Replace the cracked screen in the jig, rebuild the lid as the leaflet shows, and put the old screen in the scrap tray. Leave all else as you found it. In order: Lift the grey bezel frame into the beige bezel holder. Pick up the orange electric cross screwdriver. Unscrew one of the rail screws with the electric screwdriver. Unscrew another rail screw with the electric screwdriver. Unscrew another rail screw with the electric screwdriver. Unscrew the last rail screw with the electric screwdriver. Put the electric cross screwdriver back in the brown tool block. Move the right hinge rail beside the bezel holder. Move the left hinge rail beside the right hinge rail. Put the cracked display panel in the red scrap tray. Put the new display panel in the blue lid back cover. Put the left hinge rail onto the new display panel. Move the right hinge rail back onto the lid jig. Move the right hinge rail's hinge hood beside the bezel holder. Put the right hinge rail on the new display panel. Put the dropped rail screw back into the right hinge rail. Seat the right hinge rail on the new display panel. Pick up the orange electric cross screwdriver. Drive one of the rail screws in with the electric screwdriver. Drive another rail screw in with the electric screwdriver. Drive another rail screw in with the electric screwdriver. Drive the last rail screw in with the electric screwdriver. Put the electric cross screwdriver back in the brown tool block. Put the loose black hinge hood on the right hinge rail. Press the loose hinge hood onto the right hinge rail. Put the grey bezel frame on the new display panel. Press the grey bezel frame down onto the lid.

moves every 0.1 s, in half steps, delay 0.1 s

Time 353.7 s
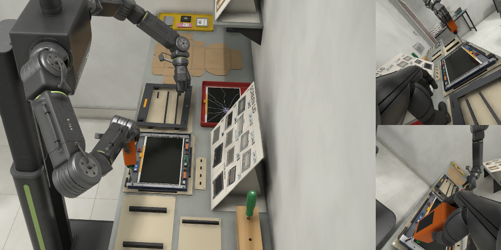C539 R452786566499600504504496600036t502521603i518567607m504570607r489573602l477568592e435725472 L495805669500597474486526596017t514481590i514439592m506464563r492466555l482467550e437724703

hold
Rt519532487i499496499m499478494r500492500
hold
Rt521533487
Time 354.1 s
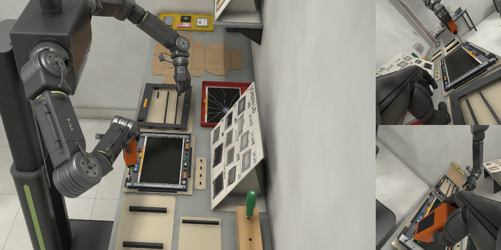C539 R453786566499600504504496600035t501521602i518567606m503571607r489574602l477568592e435724472 L495805669500597474486526596017t514481590i514439592m506464563r492466555l482467550e437724703

hold
Rt523533486r499492500
hold
Rt524534485m498478494
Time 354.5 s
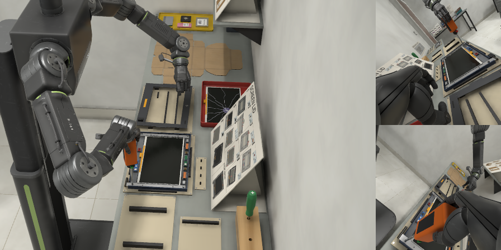C539 R453786566499600504503496600036t502521603i518567606m504571607r489574602l477568592e435724472 L495805669500597474486526596017t514481590i514439592m506464563r492466555l482467550e437723703

hold
R497506494498504500500
R497506494498496500500e511494502
R497504494498486502500
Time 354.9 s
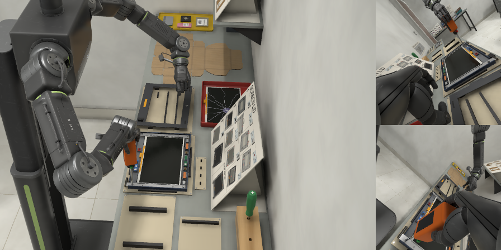C539 R453786566499600503502497600036t505521603i518568606m503571607r488573603l477568592e436724472 L495805669500597474486526596017t514481590i514439592m506464563r492466555l482467550e437724703

R499500492500476502500i498494500r500493499
R499498492500468502500
R499496492500464500500
R499494492500466500500t516533485i499491500m500479495r501494500
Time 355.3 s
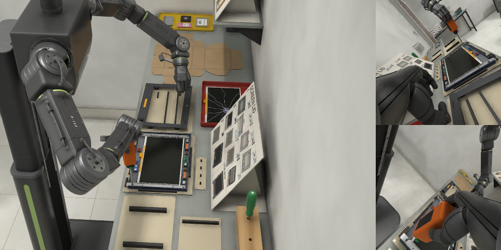C539 R453786565498600503485497599037t511521604i517570607m502571607r487571602l477568592e439722473 L495805669500597474486526596017t514481590i514439592m506464563r492466555l482467550e437724704

R499492494500472500500
R497490496500476500500
R499488496500480500500t510532485i500489499r501495499
R497488496500482500500t507532485m501482495r501495499
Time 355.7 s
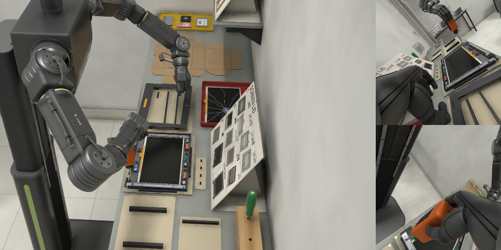C539 R453786565498600502467497594036t518521604i516571607m501569606r488567602l477568592e443721474 L495805669500597474486526596017t514481590i514439592m506464563r492466555l482467550e436723704

R497488496500482502500
R499492496502482502500t503531486
R499492496500482500500
R499494496500482500500t499531487r502500500
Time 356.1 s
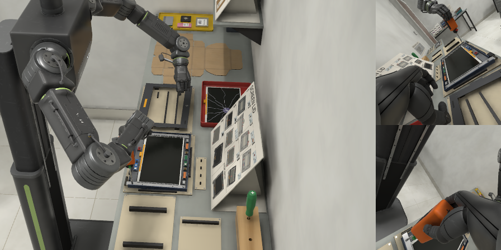C539 R453784564497600502456497590035t522522604i516570606m501567606r488564602l477568592e446720476 L495805669500597474486526596017t514481590i514439592m506464563r492466555l482467550e436723704

R499494496500480500500
R500494498500480500500t496531487i501488500m502484496
R500494498500484500500t495531487r501498500
R500494498500488500500
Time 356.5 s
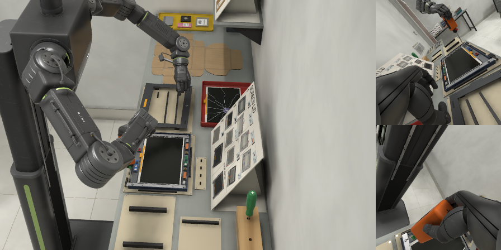C539 R453784564497600502446497584034t522522604i516571606m501567606r489565602l477568592e448720477 L495805669500597474486526596017t514481590i514439592m506464563r492466555l482467550e436723704

Rt494531486r500497500
hold
hold
R503480493500506500500t495532486i502489500
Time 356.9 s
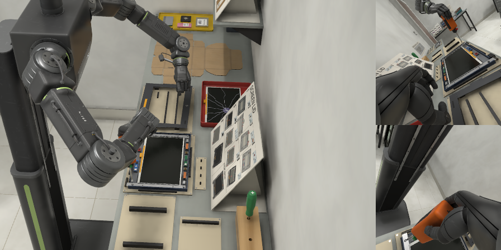C539 R454783564497600502443497582035t518521604i516570607m501567606r489566602l477568592e449720478 L495805669500597474486526596017t514481590i514439592m506464563r492466555l482467550e437723704

R511464484500512500500
R525462469500524500500t495532486r501495499
R537472456500534500500
R543482449500542500500
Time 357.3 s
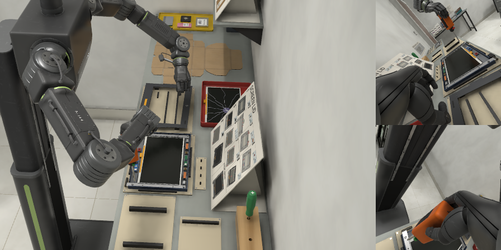C539 R457779561497600502450497587036t515520604i517570607m501567606r489567602l477568592e447717475 L495805669500597474486526596017t514481590i514439592m506464563r492466555l482467550e437723704

R547486446500546500500t496533486i501491500r501495499
R548488444500546500500
R548488444500546502500e462468471
R551488446500546500500
